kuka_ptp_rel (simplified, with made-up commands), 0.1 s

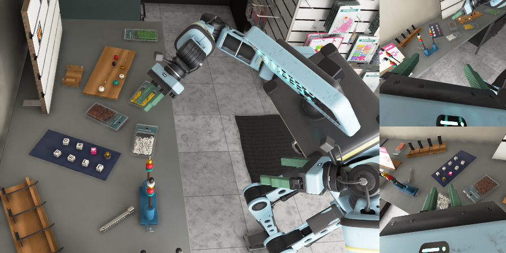R joints 133 56 -75 117 -114 65 45, 617 -200 964, 75 31 -58, 37 -93 -1, 27. L joints 114 62 -14 141 103 -84 17, 378 191 1072, 60 -62 -50, -79 -53 -30, 110. Torso joints 232. Base. Camera 830 684 1832, -27 -64 -72, -95 28 11

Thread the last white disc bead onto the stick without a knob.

R: PTP_REL {A1 0.03, A2 3.74, A3 -1.23, A4 0.44, A5 0.79, A6 -2.45, A7 -1.56}
